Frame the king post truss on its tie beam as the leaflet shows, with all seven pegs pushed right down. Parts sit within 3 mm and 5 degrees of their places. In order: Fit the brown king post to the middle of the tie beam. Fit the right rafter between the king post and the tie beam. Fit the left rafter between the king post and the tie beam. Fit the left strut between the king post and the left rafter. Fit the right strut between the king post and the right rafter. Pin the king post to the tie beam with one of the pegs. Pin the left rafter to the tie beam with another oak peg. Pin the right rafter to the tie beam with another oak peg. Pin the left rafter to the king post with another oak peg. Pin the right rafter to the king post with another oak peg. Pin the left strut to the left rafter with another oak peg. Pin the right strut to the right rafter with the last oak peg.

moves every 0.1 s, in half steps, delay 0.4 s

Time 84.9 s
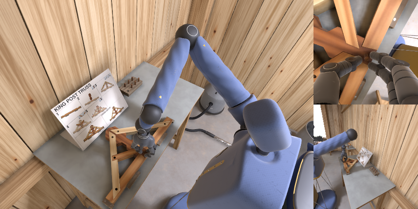C548 R504738376506600502598495481016t500479676i515519678m485517678e546609462

R497454514t500501500
R493444535t500503500
R483454571
R476472604500500502500e565490553
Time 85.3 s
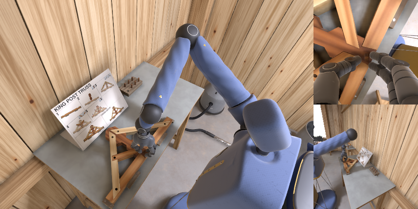C548 R504737376506600502598495481019t500477677i515519678m485518678e547608462

R470488620e567498557
R470494622e561506554
R470496622e553510549
R472494622502500502500e552510545
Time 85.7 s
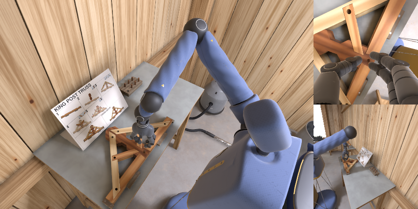C548 R502728385505600502598495481017t500479677i515519678m485518678e555603467

R472496622e548510539
R472498624502500502500e543512534
R472496622502500502500e537512530
R470496622e532510525
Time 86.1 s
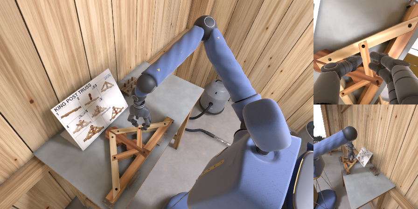C548 R495726415505600501598496481016t500480677i515519678m485518678e569604479

R470496622502500504500e526512523
R470496622e520512518
R472496622e513514515
R470496624e505516511
